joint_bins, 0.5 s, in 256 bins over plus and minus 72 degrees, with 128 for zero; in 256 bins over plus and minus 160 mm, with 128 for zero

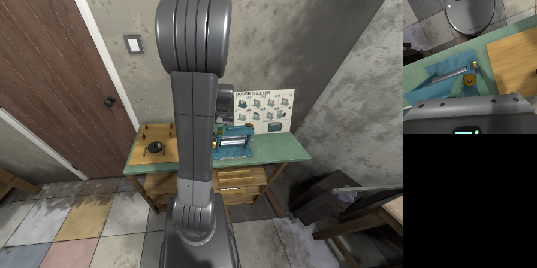R joints 13 20 101 0 59 2, 421 -153 189, 0 0 -100, 26 97 0, 28. Torso joints 459. Base. Head -5 44. Camera -88 -8 684, 71 -7 -70, -9 -100 0

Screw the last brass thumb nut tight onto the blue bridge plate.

128 128 128 128 128 231 0 128 128 128 128 128 128
